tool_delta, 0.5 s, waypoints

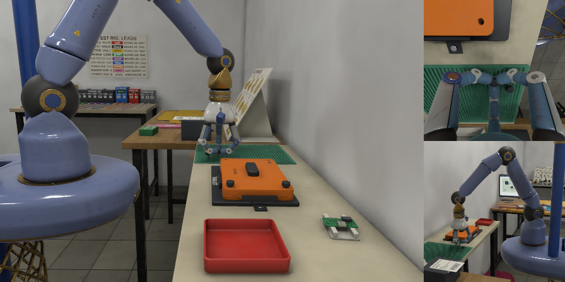R 23 224 839, 0 100 0, -87 0 50, 10, tips 0 -13 131, 11 6 132, -12 6 132. Base. Camera 1047, 0 22 98, 100 -1 0

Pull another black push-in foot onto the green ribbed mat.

R500500514499499500490t500507496i492496495m510493493
